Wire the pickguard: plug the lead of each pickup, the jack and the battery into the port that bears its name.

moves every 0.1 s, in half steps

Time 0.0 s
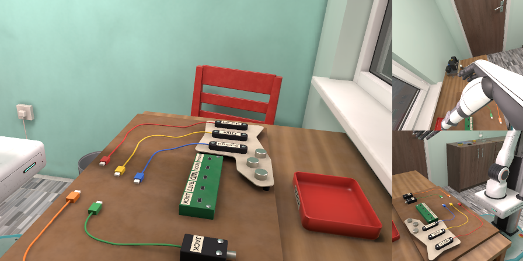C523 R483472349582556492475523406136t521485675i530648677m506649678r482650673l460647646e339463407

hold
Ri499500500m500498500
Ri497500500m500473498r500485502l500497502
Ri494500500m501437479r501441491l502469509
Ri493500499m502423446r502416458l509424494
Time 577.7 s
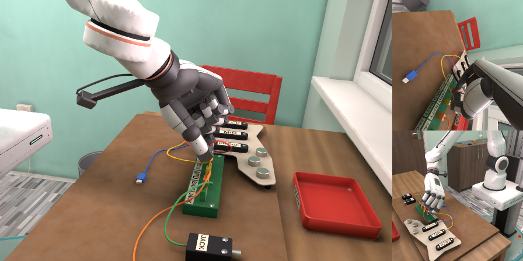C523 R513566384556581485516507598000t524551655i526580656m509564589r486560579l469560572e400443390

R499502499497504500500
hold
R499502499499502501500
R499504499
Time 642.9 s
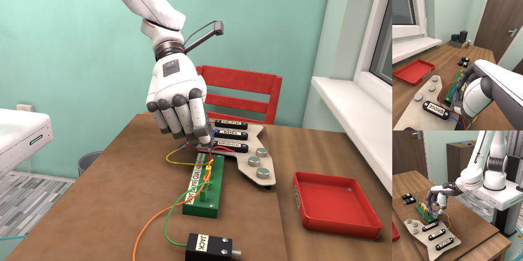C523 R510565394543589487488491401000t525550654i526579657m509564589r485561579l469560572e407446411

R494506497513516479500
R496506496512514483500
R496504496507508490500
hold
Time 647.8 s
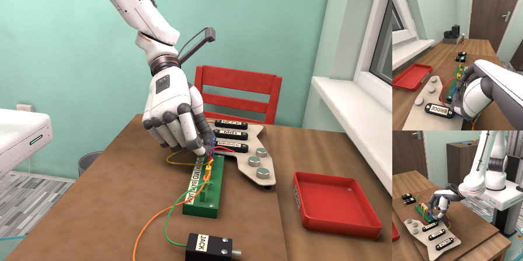C523 R511570395554583485477497403000t525550654i526579656m509564589r485561579l469560572e410447413

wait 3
R499500499
R499502499t501512495i502489494
Rt501508497i501492496
R500504500499500499500t501510496i501490495
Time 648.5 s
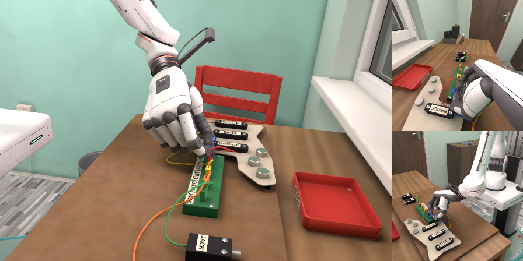C523 R511570395554583485477497403000t525550654i526579656m509564589r485561579l469560572e410447413

Rt501511495i502489494
R500504500t501513495i502487494
R501504499499500501500t502514494i503486493
Rt502515493i503485492
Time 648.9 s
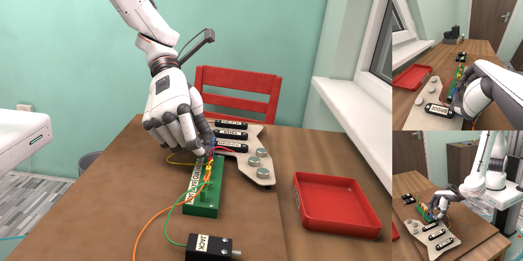C523 R511570395555582484477497403000t525550654i526579657m509564589r485561579l469560572e411448413

hold
hold
R500504500500502500500t502519491i503481489
R500506500500504500500t503520491i504481489
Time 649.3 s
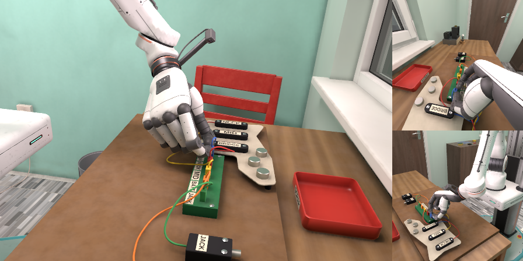C523 R511570395554582484477496403000t525550654i526579657m509564589r485561579l469560572e411448414

R501506499500504500500i503480488
R501506499t502520490
R499508499
R499510499500498500500
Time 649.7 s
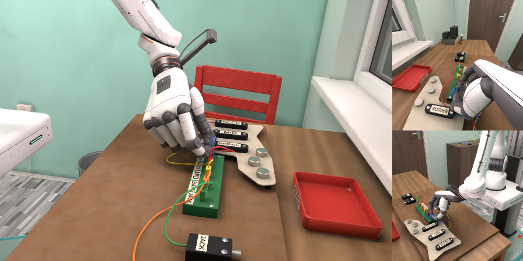C523 R511571395554582482475496403000t525550654i526579657m509564589r485561579l469560572e411448414

hold
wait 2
Rt503525487i505476484
R501508499501502501500t503527486i505475483
R501510499501504501500i505474483
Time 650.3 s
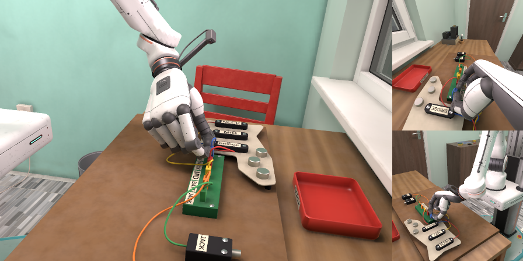C523 R511571395554582483475496403000t524551654i526579657m509564589r485561579l469560572e412448414

R500512500500506500500t504527486
hold
R501512499
hold
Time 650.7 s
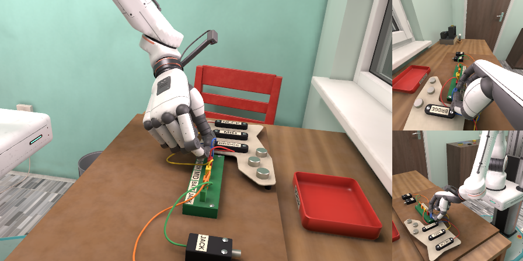C523 R511571395554582481472496404000t525551654i527579657m509564589r485561579l469560572e413449415

hold
hold
R501508499
hold
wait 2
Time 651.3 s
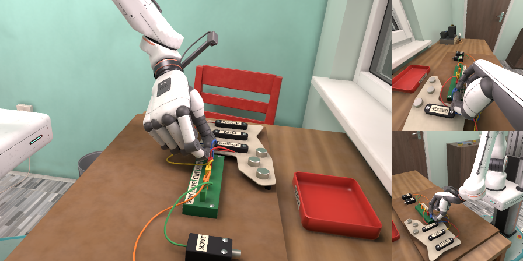C523 R511572395554582481472496404000t525551654i527579657m509564589r485561579l469560572e413449415

R501508499
hold
R501510499
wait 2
R501508499t503524487i504477485m500499501r500500501l501499501
R501504499t502514494i502488492m500498507r500497504l502497504
R501502499t500501499i499502498m500499508r501495508l501498507
R501500499t500496501i499507500m499498512r500497512l501498507
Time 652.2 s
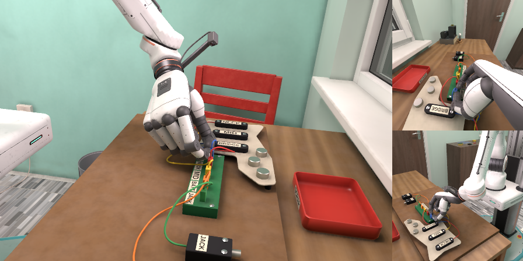C523 R511572395554582481472496404000t524551654i526580656m509562595r486558584l470557576e413449415

R499498499t500495501i499508500m499499509
R499496499t500495502i499506501m500500507l500499502
Ri499504501r500500502l500500502
Rt500499500l500500502
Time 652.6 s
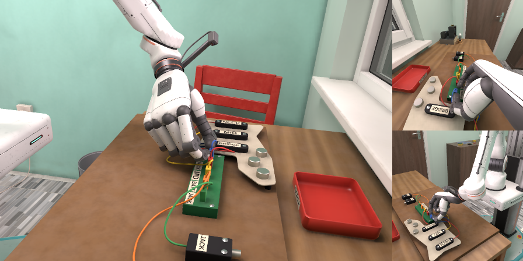C523 R511572395554582481472496404007t524546655i525588656m509562604r486557593l469556581e413449415

Ri499501501m500500501r500500501l500500502
Rt500501500l500500502
R499498499t500501500
R493490498i500499500l501499501
R486480500l501499501
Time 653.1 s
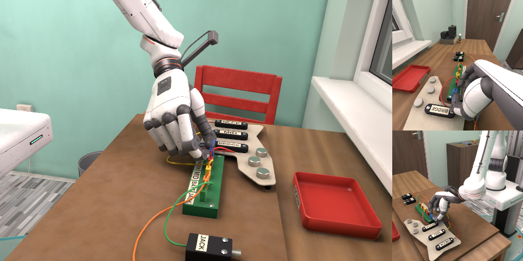C523 R510571395554582481472496404007t524547655i525589657m509562605r486557594l469556584e412449414

R479468504
R472462505i500498499
R462456507500498500500
R455450508501496499500
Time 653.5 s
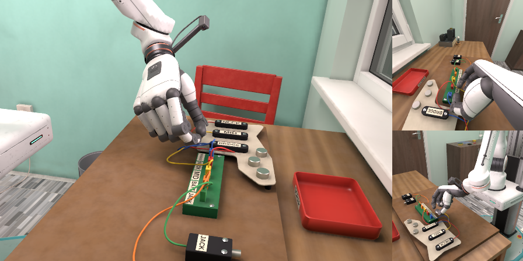C523 R504563396554582482473496404006t524547655i525587657m509562605r486557594l470555584e403444412

R448448512500496497500
R445448512500494494500
R448452512501492496500
R452456511501492496500
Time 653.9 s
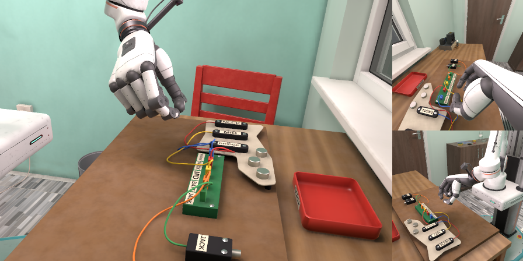C523 R493551399557580485478498403006t524547655i525587656m509562605r486557594l470555584e386440406

R460464508501494496500
R467470507501494496500
R473472504501494499500
R480476503501496499500
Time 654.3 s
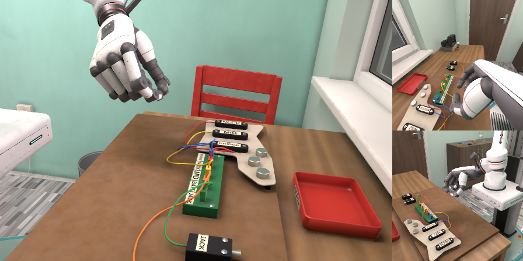C523 R485544401560579489483499402006t524547655i525587656m509562605r486557594l470555584e373439400

R490486501
hold
R501500499500500500500
hold
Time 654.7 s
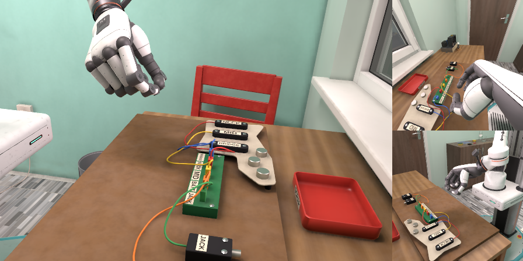C523 R484542402561579490484500401006t524547655i525587656m509562605r486557594l470555584e371439399

R499500499
hold
hold
hold
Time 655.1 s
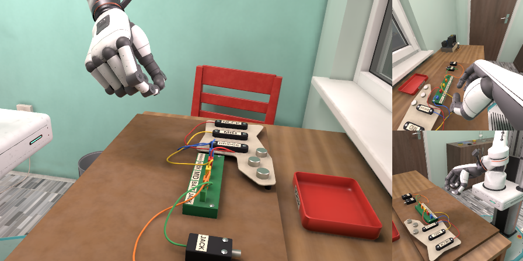C523 R484542402561579490484500401006t524547655i525587656m509562605r486557594l470555584e371439399

hold
hold
hold
hold
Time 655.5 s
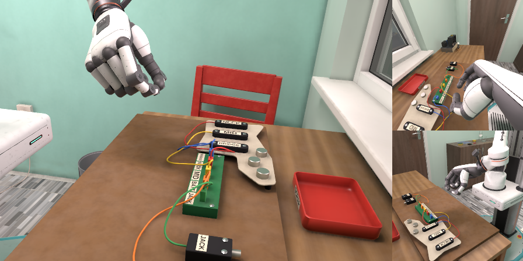C523 R484542402561579490484500401006t524547655i525587656m509562605r486557594l470555584e371439399

done
